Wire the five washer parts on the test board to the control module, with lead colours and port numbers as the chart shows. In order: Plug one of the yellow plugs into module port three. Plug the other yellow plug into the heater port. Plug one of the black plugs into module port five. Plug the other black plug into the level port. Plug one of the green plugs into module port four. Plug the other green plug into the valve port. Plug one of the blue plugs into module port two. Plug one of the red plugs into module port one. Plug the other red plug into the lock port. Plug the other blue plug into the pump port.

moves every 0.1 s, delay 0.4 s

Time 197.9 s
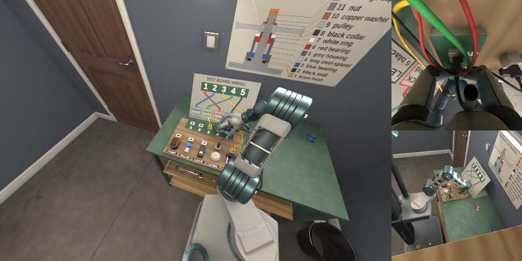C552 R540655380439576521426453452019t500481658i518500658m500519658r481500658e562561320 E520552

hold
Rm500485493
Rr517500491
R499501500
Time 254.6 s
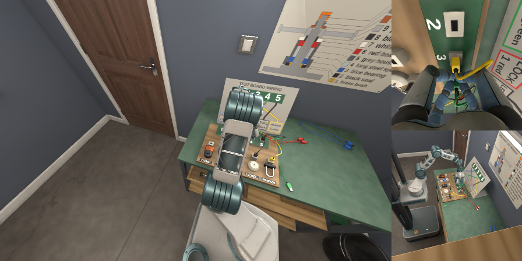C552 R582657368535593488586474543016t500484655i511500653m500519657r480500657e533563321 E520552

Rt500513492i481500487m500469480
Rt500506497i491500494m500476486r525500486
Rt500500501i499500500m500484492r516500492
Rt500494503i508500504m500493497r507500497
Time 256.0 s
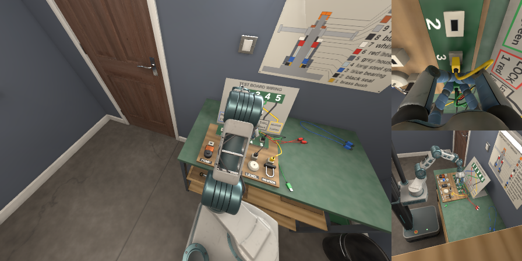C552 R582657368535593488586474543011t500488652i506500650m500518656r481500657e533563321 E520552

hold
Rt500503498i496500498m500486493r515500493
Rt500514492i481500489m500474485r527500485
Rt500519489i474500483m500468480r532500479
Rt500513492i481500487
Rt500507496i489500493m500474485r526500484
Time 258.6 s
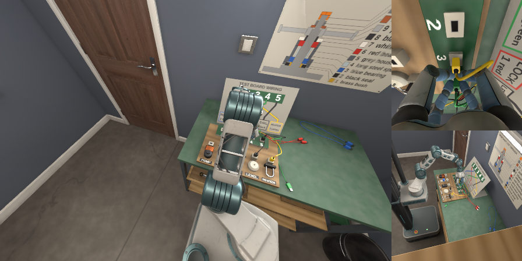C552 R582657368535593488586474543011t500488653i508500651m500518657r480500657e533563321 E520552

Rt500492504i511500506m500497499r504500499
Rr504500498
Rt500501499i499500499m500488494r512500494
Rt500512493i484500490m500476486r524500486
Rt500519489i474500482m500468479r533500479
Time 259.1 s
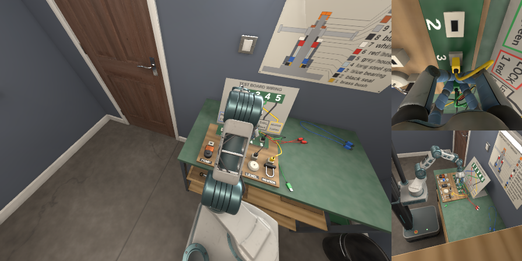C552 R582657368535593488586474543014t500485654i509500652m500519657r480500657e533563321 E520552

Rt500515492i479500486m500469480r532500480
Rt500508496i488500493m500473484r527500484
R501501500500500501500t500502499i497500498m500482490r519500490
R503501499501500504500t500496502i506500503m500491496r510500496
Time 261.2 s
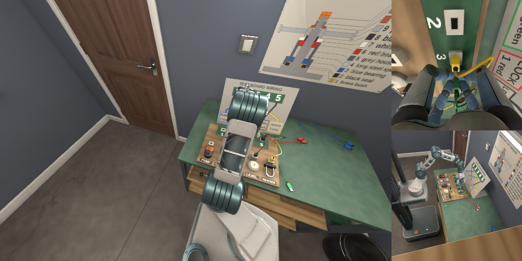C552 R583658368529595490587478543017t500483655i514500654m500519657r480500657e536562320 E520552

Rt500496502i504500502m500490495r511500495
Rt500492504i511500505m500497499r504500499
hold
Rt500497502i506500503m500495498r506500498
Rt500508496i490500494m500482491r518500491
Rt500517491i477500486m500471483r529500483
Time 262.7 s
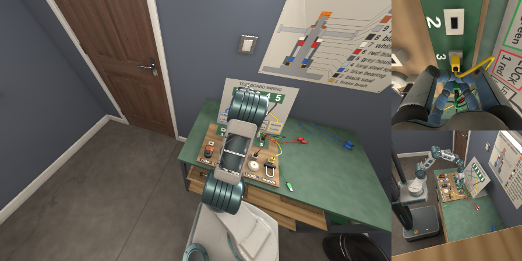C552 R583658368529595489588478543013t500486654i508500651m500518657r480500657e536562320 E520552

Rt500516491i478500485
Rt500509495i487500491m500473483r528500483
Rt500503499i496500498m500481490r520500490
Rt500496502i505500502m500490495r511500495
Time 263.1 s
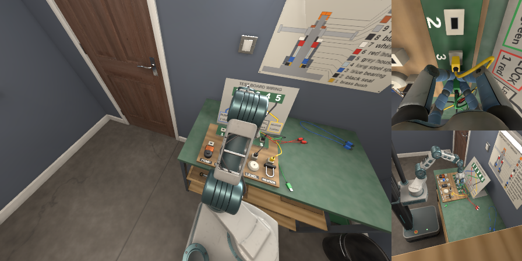C552 R583658368529595489588478543012t500487653i509500652m500518657r480500657e536562320 E520552

Rt500492504i511500505m500497499r504500499
hold
Rt500499500i502500501m500491496r510500496
Rt500510495i486500493m500479489r522500489
Rt500519489i474500483m500468480r532500479
Rt500516491i478500485r532500480
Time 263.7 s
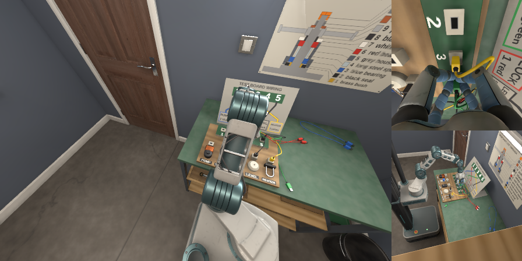C552 R583658368529595489588478543015t500485654i510500652m500519657r480500657e536562320 E520552

Rt500509495i487500491m500472483r528500483
Rt500503499i496500498m500481490r520500490
Rt500497502i505500502m500490495r511500495
Rt500492504i511500505m500497499r504500499
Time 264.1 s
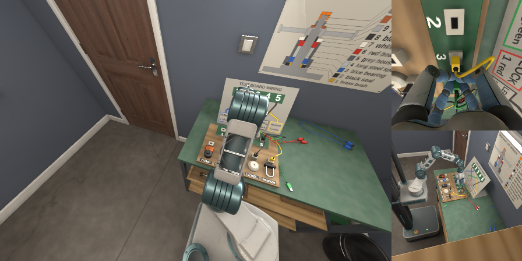C552 R583658368529595489588478543011t500488653i507500651m500518656r481500657e536562320 E520552

hold
Rt500496502
R501502499t500497501i505500502m500498499r503500498
R501501499t500495501i508500502m500503500r498500499
Rt500492501i510500502m500506500r495500500
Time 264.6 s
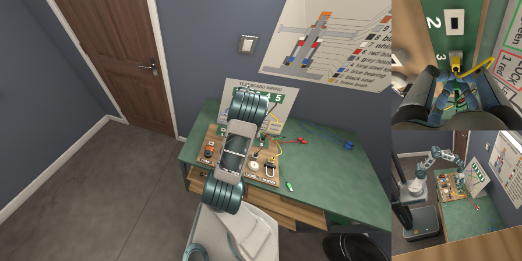C552 R583658368529595489588478543017t500483655i512500653m500519657r480500657e536562320 E520552

R502499499i509500502m500507501r495500500
R503495499501500504500r495500500
R504491499503499508500t500499500
R506489498504499510500m500501500r499500500
R506488497504499510500t500501500i500500501
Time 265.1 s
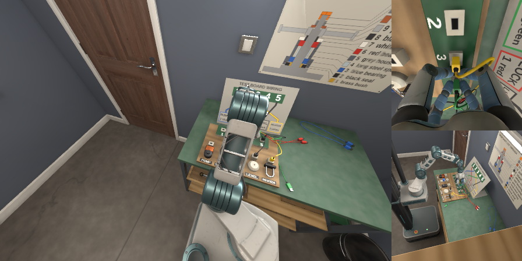C552 R583658367529595489588479543026t500476657i521500656m500522657r478500657e536562320 E520552

R505489498504499510500
R505490498504500511500
R505489498504500511500
R505490498503499510500t500505500i494500499m500495500r504500500
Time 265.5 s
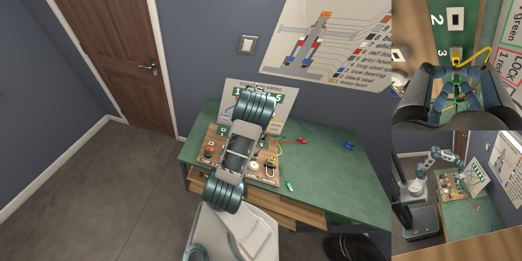C552 R584655367520598493589485544035t500473658i527500657m500527658r473500657e539560317 E520552

R503494499502499507500t500512500i486500499m500488500r511500500
Rt500512500m500488500r512500500
R500501500t500506500i495500500m500489500r511500500
R500502500t500505500i495500500r505500500
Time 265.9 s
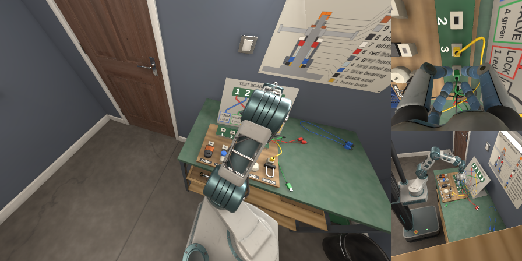C552 R586650366505600498590496544034t500474658i527500658m500527658r473500657e545557313 E520552

R501504500t500502499i498500499m500498499r502500499e499504500
R500506500t500507497i490500496m500492496r507500496
R499507500t500501500i498500500m500499500r502500500
R500508500i501500500r499500500
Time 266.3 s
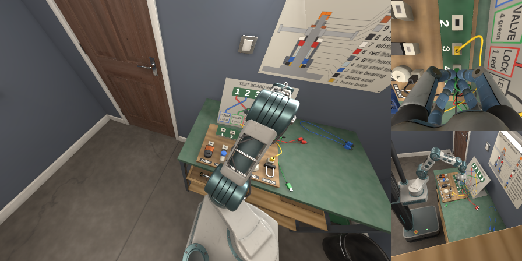C552 R587649366499600500590501544011t500485658i515500657m500515658r484500657e548557312 E520552

R500510499t500502499i496500498m500496498r503500499
R500512499t500506497i490500495m500490495r509500495
R500510500
Rt500507497i490500495m500489495r509500495
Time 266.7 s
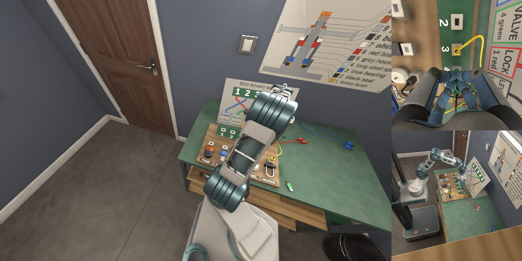C552 R587651366499600500590501544004t500488657i511500657m500511656r488500656e548558313 E520552

R500505500i489500494r510500495
R500501499
R500499499t500501498i496500497m500496497r503500497
R500497499t500488500i511500500m500511500r489500500
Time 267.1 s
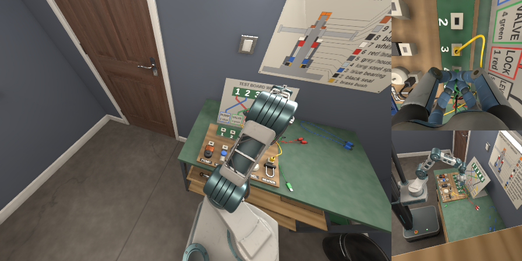C552 R587652367499600501590500544004t500488657i511500657m500511656r489500656e548558313 E520552

R500496499t500482501i521500501m500521500r478500501
R500495500t500480501i523500501m500523501r477500502
R500496500t500486501i516500501m500517501
R500497500
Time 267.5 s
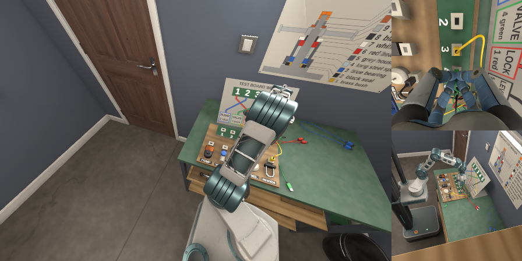C552 R587651366499600500590501544004t500488657i511500657m500511657r489500656e548558312 E520552

R500498500m500505500
Rm500503500
Rm500501500
hold
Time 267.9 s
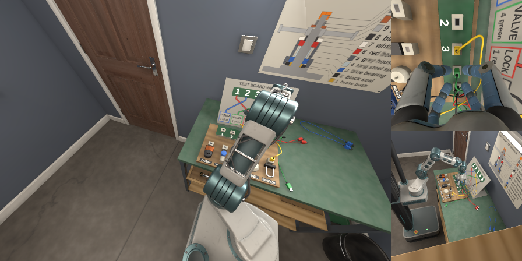C552 R587650366499600500590501544046t500467657i533500657m500532657r467500657e548557312 E520552

hold
R500482500
R501464500500499500500
R502460497498495501500
R504468493494491503500
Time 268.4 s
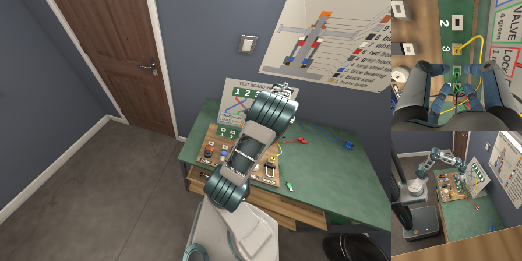C552 R587649366499600500590501544050t500465658i535500657m500535657r465500657e548557312 E520552

R509478484492486506500
R514487473490482507500
R518494465489481508500
R518499464489481510500
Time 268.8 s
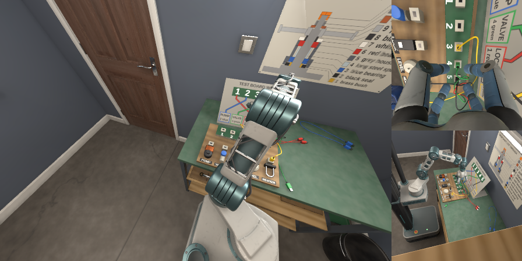C552 R587636365498600498587503549051t500465658i535500657m500535657r465500657e547555310 E520552

R519501464490481511500
R519501463490481511500
R519501461490481512500
R519502462491481513500
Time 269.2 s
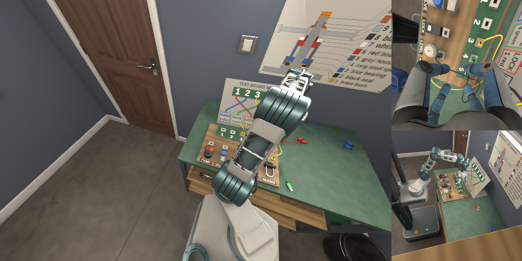C552 R593631353490598483571519568051t500465658i535500657m500535657r465500657e552554311 E520552

R517502465492484512500
R515502469493486512500
R513501473494488511500
R511501477495490509500
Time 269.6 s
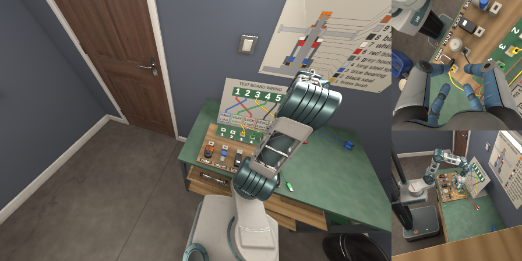C552 R601631337481592466545539580051t500465658i535500657m500535657r465500657e565550311 E520552

R509501480496491508500
R508502483497492508500
R510502481497492509500
R513506475496490513500
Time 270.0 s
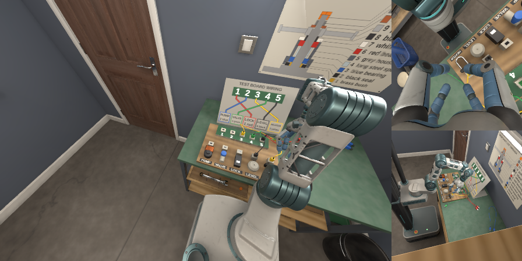C552 R607631324475585454521551583051t500465658i535500657m500535657r465500657e583550305 E520552

R517511467495487516500
R518519469496486518500
R516526473496487519500
R512531481496488518500
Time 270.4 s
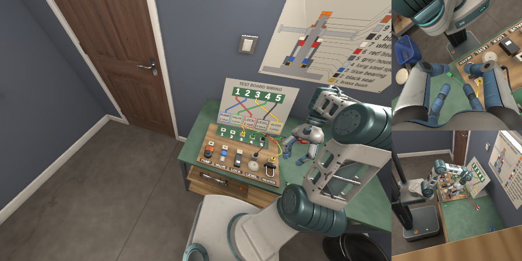C552 R610632315472579445503558581051t500465658i535500657m500535657r465500657e596553296 E520552

R508532487497490516500
R505529490499494511500
R503523493499497505500
R502513497500499502500
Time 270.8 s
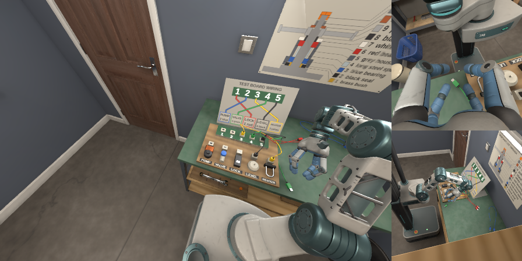C552 R617641302465565433471561574051t500465658i535500657m500535657r465500657e609561290 E520552

hold
hold
hold
R499502499t500499500i501500500m500501500r499500500
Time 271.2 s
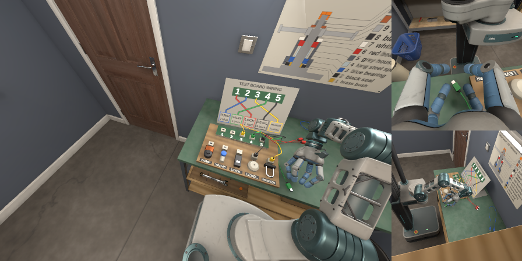C552 R619652298462558428457558569051t500465658i535500657m500535657r465500657e616572293 E520552

R497515494499500500500
R495526489498499500500
R496520491
hold
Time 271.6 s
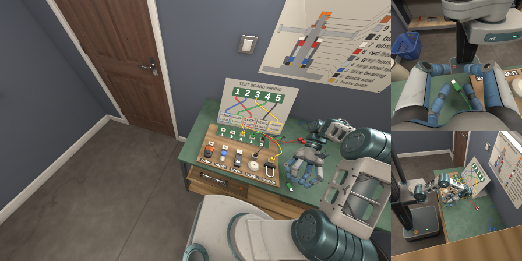C552 R619652299462559428457557570051t500465658i535500657m500535657r465500657e617572293 E520552

hold
R500502500
R500510499
R500517500t500507500i494500500m500495500r506500500
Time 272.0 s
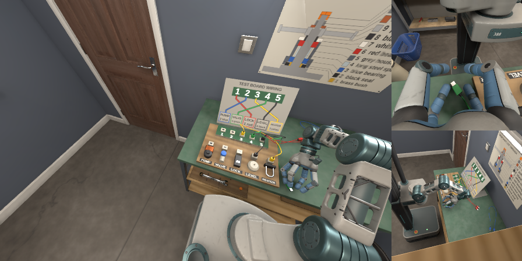C552 R617660295463557427456558568052t500464658i536500658m500536657r464500657e617577293 E520552

R501513500t500513500i488500500m500489500r512500500
R501506501t500513500i488500500m500489500
R500502501t500506500i495500500m500489500r507500500
R500502501t500503500i495500500m500495500r505500500
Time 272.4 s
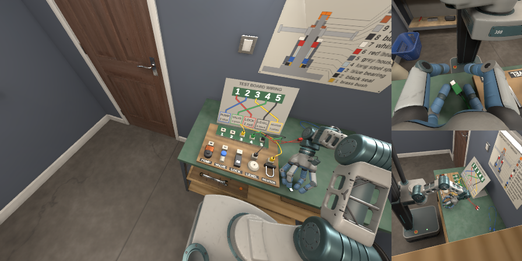C552 R617663295463557427456558568052t500465658i536500658m500536657r464500657e618579293 E520552

Rt500502499i497500499m500498499r503500499
Rt500505498i492500497m500494497r507500497
Rt500505497m500494496r507500496
Rt500505498i493500497m500492497r508500497
